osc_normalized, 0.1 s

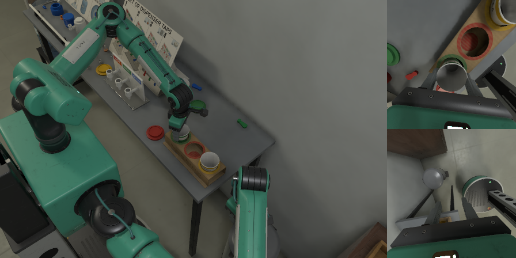R 403 -398 200, 0 1 -100, -100 0 -1, 51. L 497 32 83, 1 1 -100, -87 -50 -1, 64. Base. Camera -11 -630 1189, 40 46 -79, 78 -62 4

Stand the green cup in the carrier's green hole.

[0.000, 0.000, 0.000, 0.000, 0.000, 0.000, 0.07, 0.000, 0.000, -0.013, 0.003, 0.003, 0.000, -0.49, 0.000, 0.000, 0.000]
